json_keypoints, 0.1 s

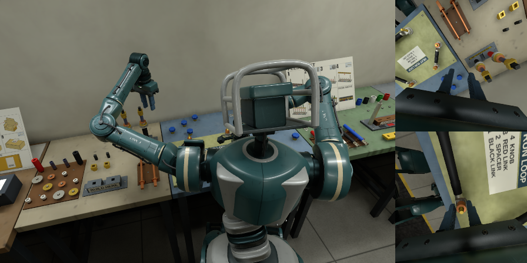R 261 40 54, 1 0 -100, 95 31 1, 26. L 371 449 267, 0 -1 -100, 43 90 -1, 33. Base. Camera -497 92 822, 78 13 -62, 12 -99 -6
{"right": {"points": [259.7, 40.5, 173.7, 239.1, 33.1, 53.6, 282.3, 47.4, 53.9]}, "left": {"points": [371.9, 449.6, 387.2, 382.8, 472.8, 267.0, 359.9, 425.1, 267.4]}, "base": [0.0, 0.0, 0.000]}

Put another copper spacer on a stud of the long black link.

{"right": {"points": [260.0, 40.5, 173.3, 234.5, 31.6, 53.1, 287.3, 49.1, 53.5]}, "left": {"points": [371.7, 449.8, 387.2, 382.6, 472.9, 267.0, 359.7, 425.2, 267.4]}, "base": [0.0, -0.2, 0.000]}
